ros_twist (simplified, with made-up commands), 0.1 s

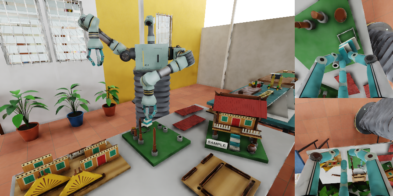R 375 -365 439, 0 0 -100, 0 100 0, 29, tips 0 -23 147, 20 11 147, -20 11 147. L 511 -41 115, 0 1 -100, -74 -68 0, 8, tips 0 19 146, 7 -6 143, -4 -6 144. Base. Camera 1331 -58 530, -94 1 -33, 2 100 -2

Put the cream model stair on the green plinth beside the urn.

right_twist: {linear: {x: 0.000, y: 0.000, z: 0.000}, angular: {x: 0.00, y: 0.00, z: 0.00}}
right_gripper: {position: 0.030}
right_thumb: {thumb_x: 0.000, thumb_y: 0.000, thumb_z: 0.000}
right_index: {index_x: 0.000, index_y: 0.000, index_z: 0.000}
right_middle: {middle_x: 0.000, middle_y: 0.000, middle_z: 0.000}
left_twist: {linear: {x: 0.022, y: -0.028, z: -0.058}, angular: {x: 0.01, y: 0.00, z: -0.07}}
left_gripper: {position: 0.000}
left_thumb: {thumb_x: 0.000, thumb_y: 0.000, thumb_z: 0.000}
left_index: {index_x: 0.000, index_y: 0.000, index_z: 0.000}
left_middle: {middle_x: 0.000, middle_y: 0.000, middle_z: 0.000}
cmd_vel: {linear: {x: 0.000, y: 0.000}, angular: {z: 0.00}}
